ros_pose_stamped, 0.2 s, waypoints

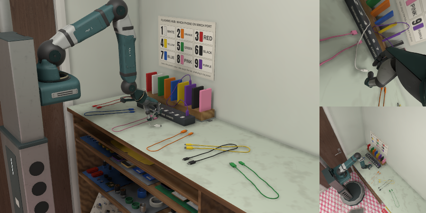R 540 -66 42, 15 -28 -95, 97 22 9, 12, tips 17 28 106, 17 66 108, 6 44 74. Base. Camera -550 -1573 732, 56 76 -32, 80 -60 -1
pose: {position: {x: 0.5400, y: -0.0658, z: 0.0424}, orientation: {x: 0.621, y: 0.767, z: -0.065, w: 0.149}}
gripper: {position: 0.0120}
thumb: {thumb_x: 0.0171, thumb_y: 0.0276, thumb_z: 0.1063}
index: {index_x: 0.0174, index_y: 0.0656, index_z: 0.1079}
middle: {middle_x: 0.0064, middle_y: 0.0437, middle_z: 0.0743}
base: {forward: 0.0000, left: 0.0000, turn_left: 0.000}

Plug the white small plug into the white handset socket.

pose: {position: {x: 0.5439, y: -0.0681, z: 0.0409}, orientation: {x: 0.576, y: 0.790, z: -0.091, w: 0.192}}
gripper: {position: 0.0133}
thumb: {thumb_x: 0.0171, thumb_y: 0.0226, thumb_z: 0.1063}
index: {index_x: 0.0184, index_y: 0.0616, index_z: 0.1069}
middle: {middle_x: 0.0065, middle_y: 0.0437, middle_z: 0.0733}
